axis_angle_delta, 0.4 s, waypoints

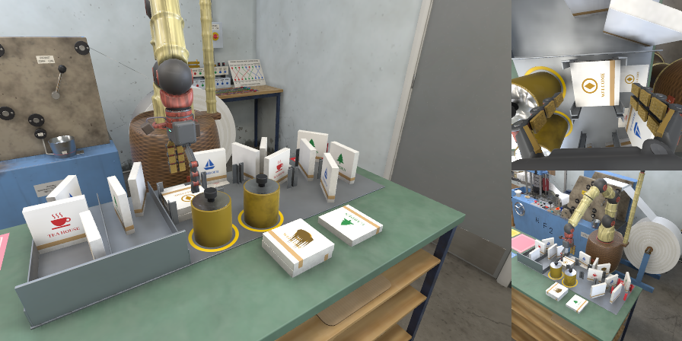R 487 -120 88, 0 -1 -100, -100 1 0, 132. Base. Camera 1180 -327 456, -76 48 -43, 53 85 1

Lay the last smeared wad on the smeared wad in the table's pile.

position: -2.3 9.1 6.4; rotation: -0.52 0.36 -0.78 13.4
base: 0.0 0.0 0.0
